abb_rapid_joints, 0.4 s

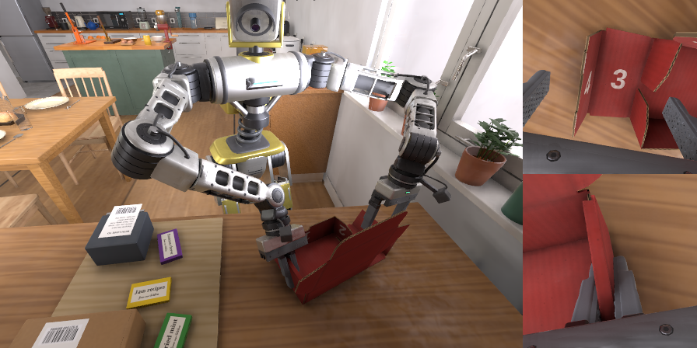R joints 86 25 -125 106 -153 61 -71, 489 -91 25, 64 4 -76, 6 -100 0, 9. L joints 81 47 -92 97 86 -73 53, 470 181 99, 6 -17 -98, 5 -98 17, 110. Torso joints 407. Base. Camera 738 -285 564, -74 32 -59, 39 92 1
T_ROB_R: MoveAbsJ [85.9,25.0,-125.2,105.7,-152.7,60.6,-70.8], vmax, fine, tool0;
T_ROB_R: g_MoveTo 9.1;
T_ROB_L: MoveAbsJ [80.6,46.7,-91.8,97.2,86.1,-72.6,53.3], vmax, fine, tool0;
T_ROB_L: g_MoveTo 110.0;
Set_torso [407.2];
Set_base [0.0,0.0,0.0];

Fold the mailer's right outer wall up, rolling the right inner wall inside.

T_ROB_R: MoveAbsJ [82.6,24.6,-126.4,103.7,-158.0,60.0,-68.3], vmax, fine, tool0;
T_ROB_R: g_MoveTo 7.5;
T_ROB_L: MoveAbsJ [80.6,46.3,-91.8,96.5,86.4,-72.8,52.9], vmax, fine, tool0;
Set_torso [405.6];
Set_base [0.1,-0.1,0.0];
